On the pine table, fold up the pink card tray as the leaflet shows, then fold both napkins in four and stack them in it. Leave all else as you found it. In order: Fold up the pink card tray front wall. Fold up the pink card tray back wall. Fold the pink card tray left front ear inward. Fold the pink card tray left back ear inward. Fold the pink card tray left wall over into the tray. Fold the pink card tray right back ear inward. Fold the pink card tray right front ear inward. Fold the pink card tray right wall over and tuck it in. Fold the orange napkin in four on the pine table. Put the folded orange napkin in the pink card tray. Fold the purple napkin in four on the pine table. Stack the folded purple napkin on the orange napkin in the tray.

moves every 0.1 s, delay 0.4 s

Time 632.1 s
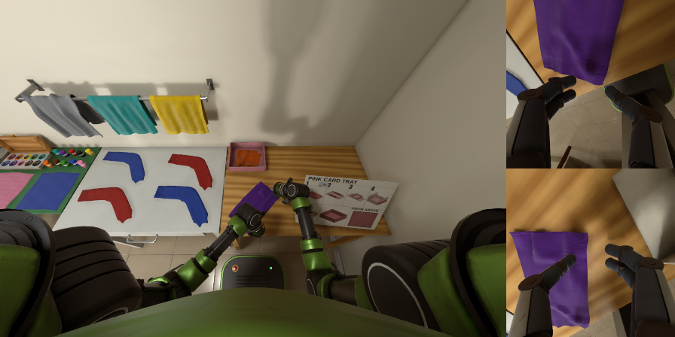C557 R536720345507599512582501443042t500470646i512529647m488529647e555657242 L494720303475595517579530446042t500530646i512471647m488471647e437657238 E500557

R493494490501485499500t500499500i500501500m500501500 L487493515498485495500t500501500i500498500m500499500
R492495489501484499500t500499500m500501500 L486493516498484495500t500501500i500499500m500499500
R492495487500484499500t500499500i500501500m500502500 L486493517497484496500t500501500i500499500m500498500
R492496487500484499500t500499500 L486494519497484496500t500501500i500499500m500499500
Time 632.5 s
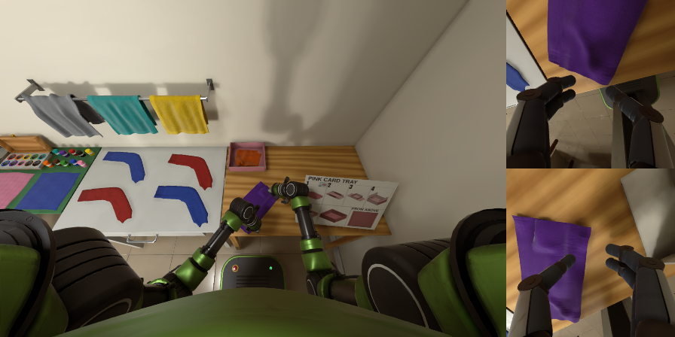C557 R534718343508599513589499454044t500469646i512530647m488530647e555657242 L491718306478597511586525456044t500531646i512470647m488470647e438657237 E500557

R492496487500484499500t500499500i500502500 L487495520497483496500t500501500m500499500
R492497488501483499500t500499500i500501500 L488495521497483495500t500501500m500499500
R491497488501483498500t500498500i500501500m500501500 L489496522497483495500t500501500i500499500
R491497488501483498500t500499500i500501500 L490496522497483495500t500501500m500499500
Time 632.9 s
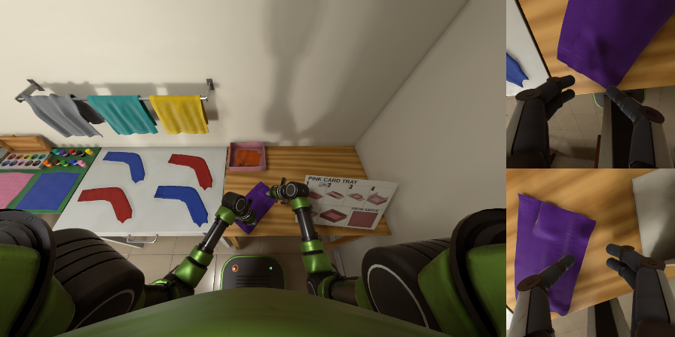C557 R531716339506599515596498473046t500468646i512531647m488531647e555657240 L486716312482598503595518473046t500532646i512469647m488469647e440657238 E500557

R491497489500483498500t500499500m500501500 L492497522497482495500t500502500i500498500m500499500
R491498491500482499500t500499500i500501500 L494498522498482495500m500499500
R490499493500482499500i500501500m500501500 L496499521498482495500m500498500
R490500494500482500500t500499500i500501500m500501500 L498499521499482496500
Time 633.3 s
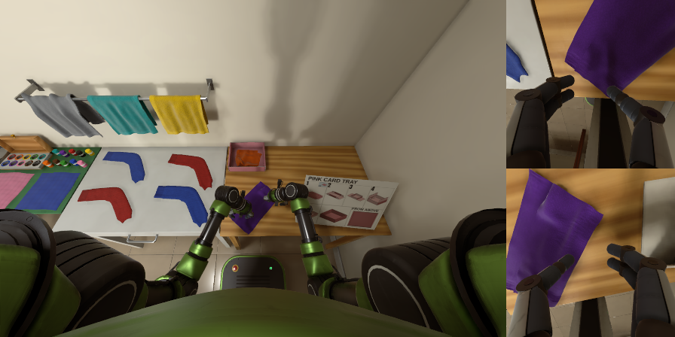C557 R529715336505598517599496491048t500466646i512532647m488532647e556657239 L482715319487599497599512491048t500533646i512468647m488468647e442657241 E500557

R489500495500482501500t500499500i500502500m500502500 L500500521499482497500t500501500i500499500
R490500496500482502500t500499500 L501500521499482497500
R489500496500482502500t500499500 L501501521499482498500t500501500i500499500m500499500
R489501496500482501500t500499500 L501501521499482498500i500499500
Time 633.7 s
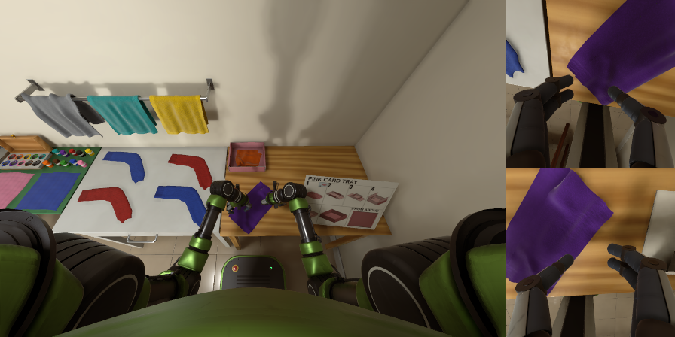C557 R526715334503598518600495508050t500466645i512533647m488533647e556657239 L481714325493599493599507508051t500534645i512467647m488467647e444657244 E500557

R489502496499482501500t500499500i500501500m500501500 L502502520499483498500t500501500i500499500m500499500
R489502497499483501500t500499500 L503502520499483497500i500499500m500499500
R489502497499483502500t500498500i500501500m500501500 L504502519499483497500t500501500i500498500m500499500
R489503497500484502500i500501500m500501500 L504503519500484498500t500501500m500499500
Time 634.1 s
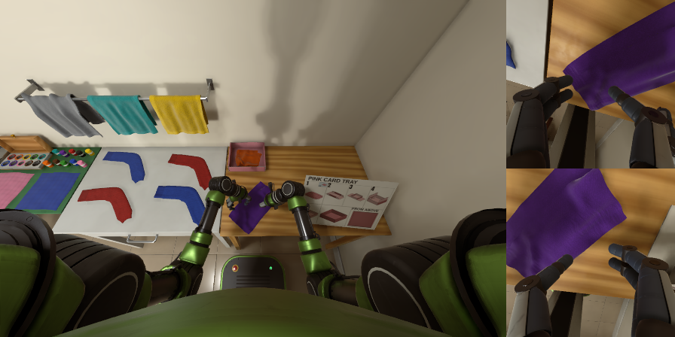C557 R523715332498598518596497527052t500465645i512534647m488534647e555657241 L481715332498599490596505527052t500535645i512466647m488466647e445657248 E500557

R489502497500485501500i500501500m500501500 L504503519500484498500t500501500m500498500
R489503498500485501500i500501500m500501500 L505504518500485498500t500501500
R490503498500486501500t500499500i500502500m500502500 L506503518500486498500t500502500i500499500
R490503498500486501500 L506503517499487498500
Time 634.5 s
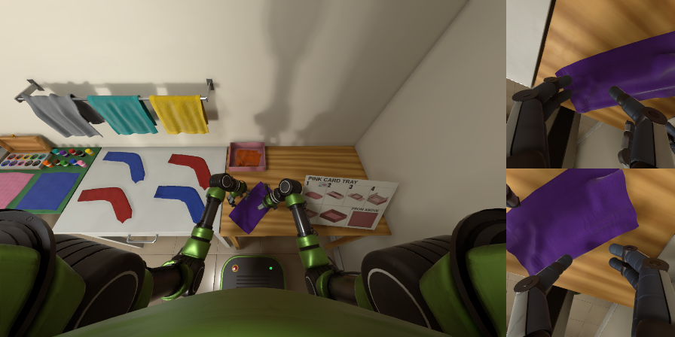C557 R519716331493598517588498547054t500463645i512535647m488535647e555657246 L483716339503599488588503547054t500536645i512465647m488465647e446657253 E500557

R490503498500487501500t500499500 L506503516499487498500i500499500m500499500
R491503499500488501500t500499500 L506504515500488498500i500499500
R492503499500489501500t500499500i500501500m500501500 L507504514500489499500t500501500i500498500m500499500
R492503499500490501500 L507504512500490499500m500499500
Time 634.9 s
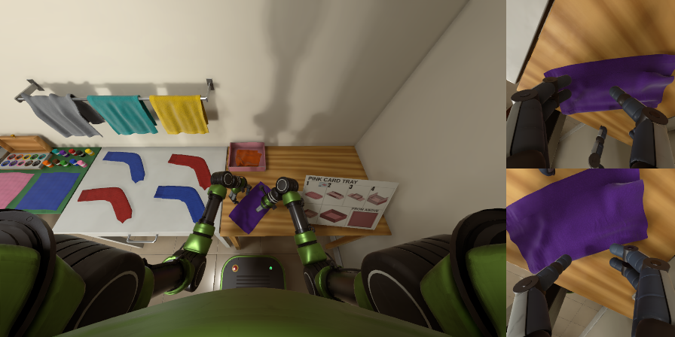C557 R515717331489598515580499561056t500463645i512536647m488536647e554657249 L484717345507599489580501560057t500538645i512464647m488464647e447657257 E500557

R493502499500491501500 L506503511500491499500i500499500
R495502499
hold
L501500500
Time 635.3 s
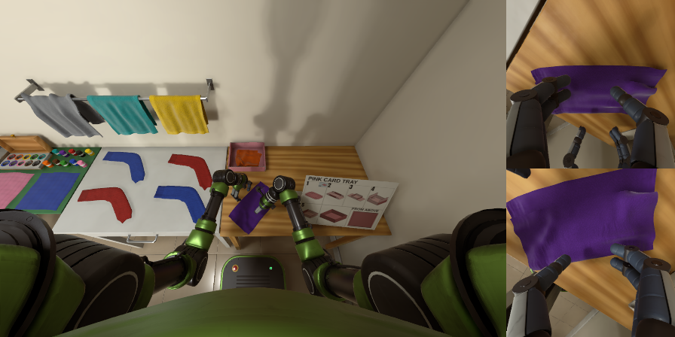C557 R513718331487598514572500569058t500462645i512537647m488537647e553657251 L486718349510599489572501569058t500538645i512463647m488463647e447656259 E500557

L501500499500499500500
hold
hold
hold
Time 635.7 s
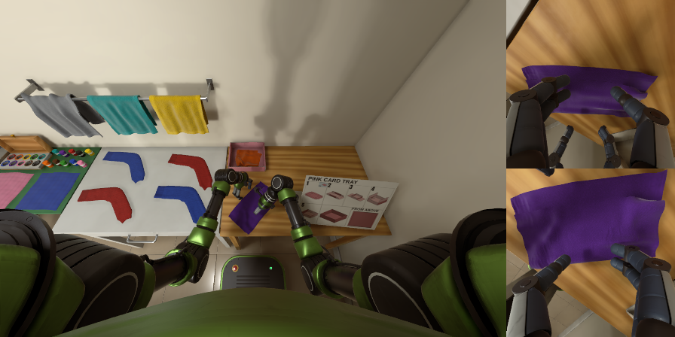C557 R511719331485598513568500574058t500462645i512537647m488537647e553657253 L488719352511599489568500574059t500539645i512462647m488463647e448656261 E500557

R501499498 L501501497
R503499496 L503503495501500501500
R505500495501501500500 L505505492
R506500494 L507506491501499502500
R506500494501502501500 L508507491501499502500
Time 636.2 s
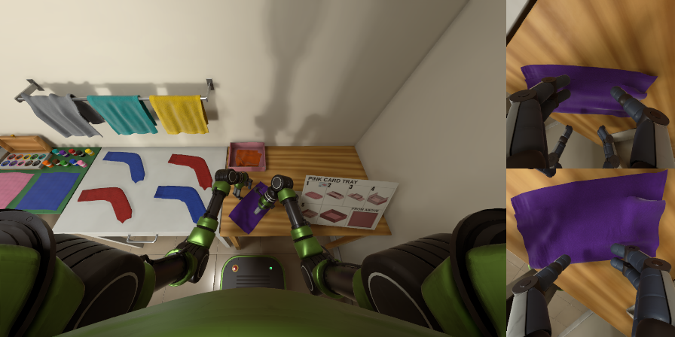C557 R511719331485598513568500574058t500462645i512537647m488537647e553657253 L488719352512599489567500574059t500539645i512462647m488463647e448656261 E500557

R506500494501502501500 L509508491501499502500
R506501494502502501500 L508510491502499502500
R506502494502502501500 L508511490502499502500
R506502494502502501500 L508512490502499503500
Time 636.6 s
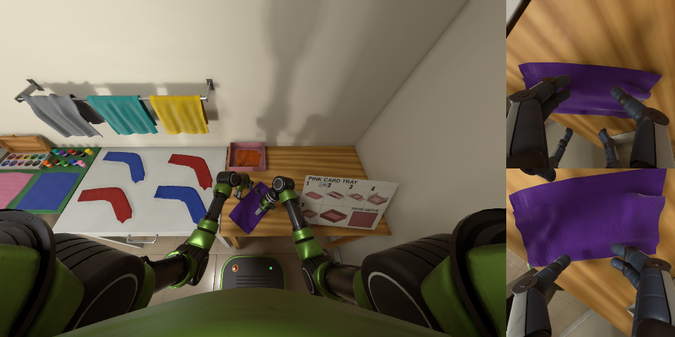C557 R513719329485598514568500573058t500462645i512537647m488537647e554657251 L490721349510599490567501575059t500539645i512462647m488463647e448656259 E500557

R505501495502502501500m500499500 L507512491
R504502495502503500500 L506513493501499503500
R503502496 L505513494501499502500
R502502497501502500500 L505513495501499502500
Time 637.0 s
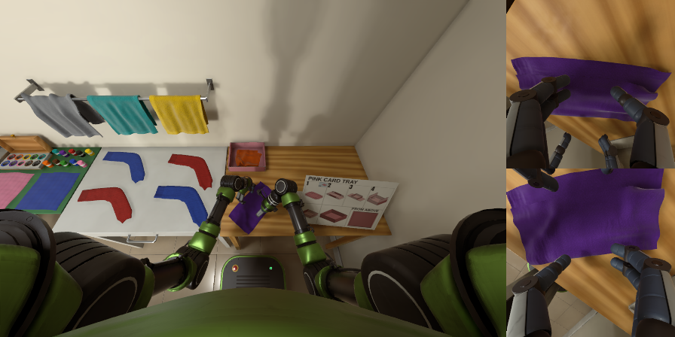C557 R515719328484597516570500571058t500462645i512537647m488537647e554657247 L492725347507599492566501575059t500539645i512462647m488463647e448656257 E500557

R502502498501502501500t500501500i500499500 L504513496501499501500
R501502498 L503512497
R501503498 L502512497
R500502499500501500500 L502511498
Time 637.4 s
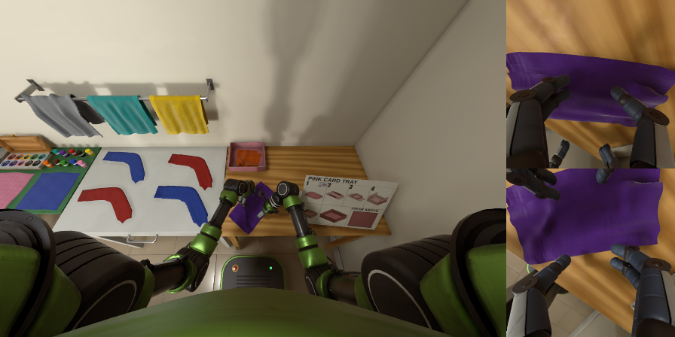C557 R516720327485597518572498570058t500462645i512537647m488537647e555657245 L494729345505600493565502576059t500539645i512462647m488463647e448657256 E500557

R500502499 L501510498
R500501499
hold
hold
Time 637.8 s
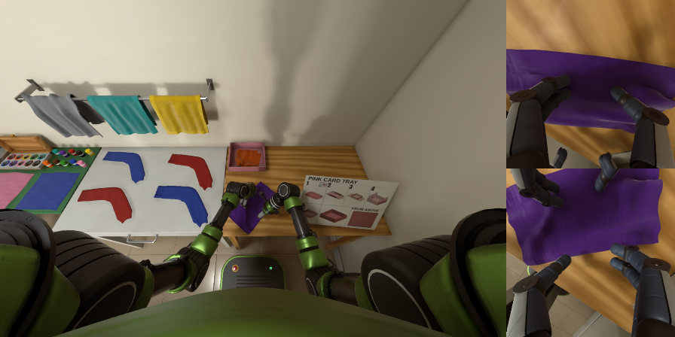C557 R516721326484597519573499569057t500462645i512537647m488537647e555657244 L495733344504600494565502576059t500539645i512462647m488463647e449657257 E500557

hold
L500503499
Lt500498500i500503500m500502500
Lt500494500i500505500m500505500
